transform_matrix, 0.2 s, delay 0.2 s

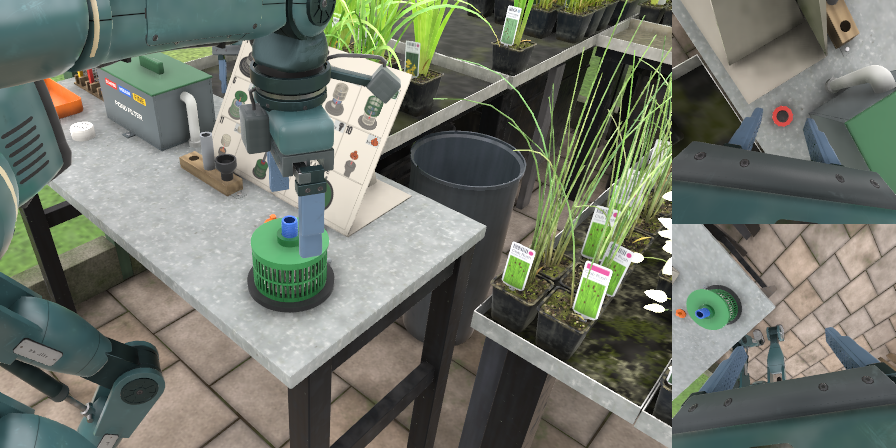R 396 -273 1077, 0 0 -100, 0 -100 0, 110. L 480 522 878, -10 -36 -93, -96 27 0, 58. Base. Camera 275 -745 1409, 27 77 -58, 95 -32 2
right matrix: 1.000 0.000 0.000 0.396 0.000 -1.000 0.000 -0.273 0.000 0.000 -1.000 1.077; gripper: 0.110
left matrix: -0.247 -0.963 -0.103 0.480 -0.894 0.268 -0.358 0.522 0.373 0.004 -0.928 0.878; gripper: 0.058
base: 0.000 0.000 0.000

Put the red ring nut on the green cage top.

right matrix: 1.000 0.000 0.000 0.397 0.000 -1.000 0.000 -0.273 0.000 0.000 -1.000 1.077
left matrix: -0.360 -0.921 -0.151 0.477 -0.855 0.391 -0.342 0.523 0.374 0.005 -0.927 0.830
